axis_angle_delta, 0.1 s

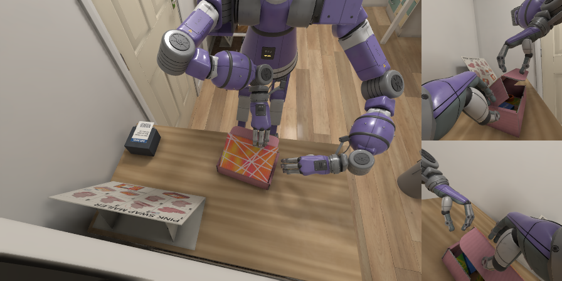R 399 21 164, 20 4 -98, 96 17 21, 41, tips 15 19 124, 21 74 126, 4 74 126, -13 75 122. L 443 129 95, -25 -64 -73, -50 73 -47, 21, tips 15 -29 125, 21 -65 125, 4 -65 125, -13 -65 122. Base. Camera 830 -5 828, -50 -20 -84, -23 97 -10

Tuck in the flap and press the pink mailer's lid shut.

right position: 0.0 0.0 0.0; gripper: 4.1; thumb: 0.0 0.0 0.0; index: 0.0 0.0 0.0; ring: 0.0 0.0 0.0
left position: -0.1 -0.3 -0.3; rotation: -0.16 -0.90 -0.42 9.6; thumb: 0.0 0.0 0.0
base: 0.0 0.0 0.0
